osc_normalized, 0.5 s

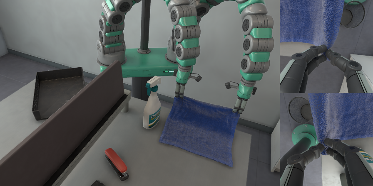R 449 113 128, 0 0 -100, 88 -48 0, 0, tips 0 -12 146, 12 3 147, -12 5 147. L 578 349 128, 0 0 -100, -88 48 0, 0, tips 0 7 147, 12 -7 148, -12 -6 147. Camera 1311 -207 814, -79 11 -61, 12 99 3

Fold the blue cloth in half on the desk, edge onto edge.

[0.438, -0.239, -0.030, 0.000, 0.000, 0.000, 1.00, 0.000, 0.073, -0.053, 0.000, -0.061, -0.035, 0.000, -0.059, -0.035, 0.435, -0.237, -0.034, 0.000, 0.000, 0.000, 1.00, 0.000, 0.000, 0.000, 0.000, -0.001, 0.006, 0.000, 0.000, 0.000]
